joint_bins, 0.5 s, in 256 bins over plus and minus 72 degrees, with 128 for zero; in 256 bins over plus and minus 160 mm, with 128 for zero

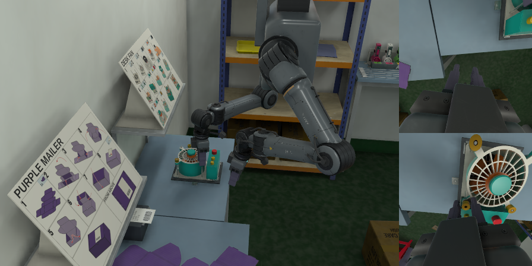R joints 0 -2 -44 94 -7 -96 33, 319 43 103, 0 0 -100, 31 -95 0, 27. L joints -47 37 -23 136 0 -69 28, 167 204 135, 21 -5 -98, -25 -97 0, 30. Torso joints 602. Base. Camera 101 1527 1134, 13 -85 -51, -99 -15 0

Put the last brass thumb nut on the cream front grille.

126 129 131 141 127 119 125 74 128 127 129 132 126 124 128 81 128 128 128 128
